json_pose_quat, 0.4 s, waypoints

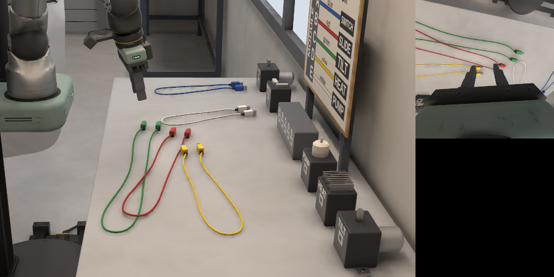R 370 -416 161, 16 11 -98, -25 97 7, 39. Base. Camera 410 -1857 643, 8 92 -39, 100 -8 3
{"arm": {"position": [0.370, -0.416, 0.161], "rotation": [0.085, -0.123, 0.988, 0.044], "gripper": 0.039}, "base": [0.000, 0.000, 0.000]}

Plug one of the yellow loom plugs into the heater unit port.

{"arm": {"position": [0.440, -0.416, 0.122], "rotation": [0.114, -0.482, 0.865, 0.082], "gripper": 0.025}}
